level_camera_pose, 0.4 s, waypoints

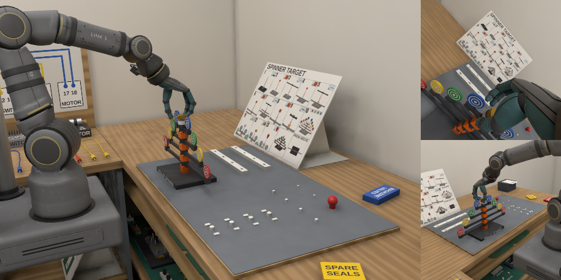R -100 297 1237, 1 100 0, 92 -1 40, 32, tips 13 17 105, 20 62 105, 5 62 105. Base. Camera 487, -1 29 96, 100 4 0
R475574559501600500592499540032t500500500i500500500m500500500 B500500500

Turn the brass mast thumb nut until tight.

R479574550501600500591499540032t499500500
